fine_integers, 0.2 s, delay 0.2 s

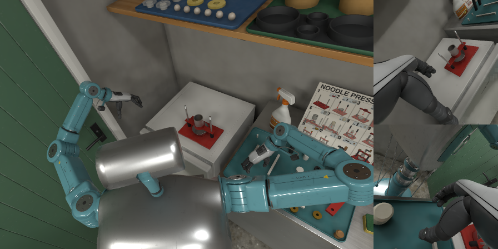R 250 -361 107, 0 0 -100, -16 99 0, 64, tips 15 7 124, 24 86 125, 7 86 125. L 552 198 271, 0 -1 -100, -50 86 0, 96, tips 15 12 123, 21 -106 124, 4 -106 125. Base. Camera -199 -162 986, 65 8 -76, -5 -99 -15
25042,-36082,10654,-2451,31268,44,6382,1494,726,12440,2436,8616,12541,677,8600,12541,55196,19767,27084,8169,-30313,74,9600,1516,1197,12310,2120,-10566,12424,411,-10619,12530,0,0,0

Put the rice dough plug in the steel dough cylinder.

20088,-39181,8756,-5313,30919,75,6459,1525,625,12437,2435,8633,12541,675,8616,12544,55216,19771,27137,8173,-30318,65,9600,1516,1197,12310,2120,-10566,12424,411,-10619,12530,-20,1,-4
